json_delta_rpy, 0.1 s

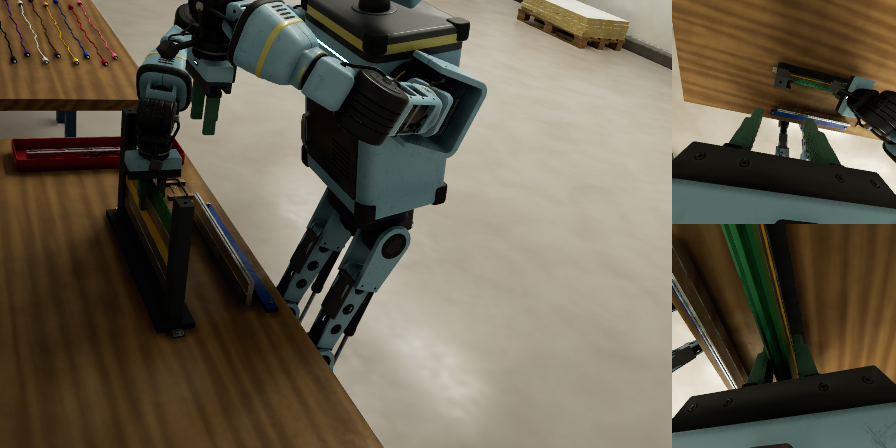R 498 3 167, -1 0 -100, 100 0 -1, 26. L 477 209 457, 1 -1 -100, 0 -100 1, 58. Base. Camera 889 1297 946, -49 -72 -49, -87 46 20

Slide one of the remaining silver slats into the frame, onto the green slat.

{"right": {"position": {"x": 0.0, "y": -0.1, "z": 5.7}}}
